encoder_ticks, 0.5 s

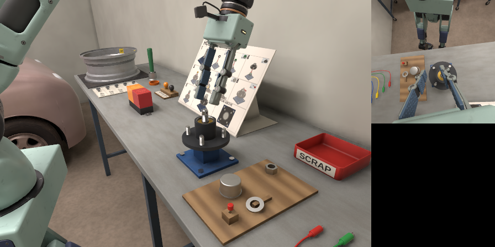R joints -22 36 -2 73 -1 96 -6, 465 155 212, -39 -19 -90, -45 89 1, 42. Torso joints 351. Camera 301 -425 415, 16 89 -42, 98 -20 -6
1798,2460,2030,2876,2032,3146,1979,42,351

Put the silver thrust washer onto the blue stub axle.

1933,2257,1998,3146,2035,2897,1816,42,351
